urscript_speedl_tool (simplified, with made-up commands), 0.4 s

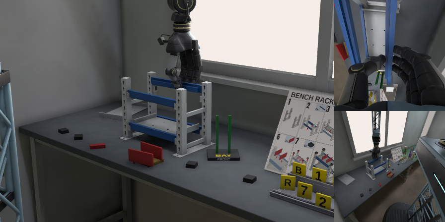R 47 398 1761, 0 100 0, 67 0 74, 14, tips 0 -21 175, 30 16 177, 0 16 178, -30 16 178. Camera 604, 0 27 96, 100 1 0

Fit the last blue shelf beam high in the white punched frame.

speedl(in_tool([0.000, 0.011, 0.011, 0.00, 0.00, 0.00]), a=5)
rq_move(255)
set_thumb([0.000, 0.000, 0.000])
set_index([0.000, 0.000, 0.000])
set_middle([0.000, 0.000, 0.000])
set_ring([0.000, 0.000, 0.000])
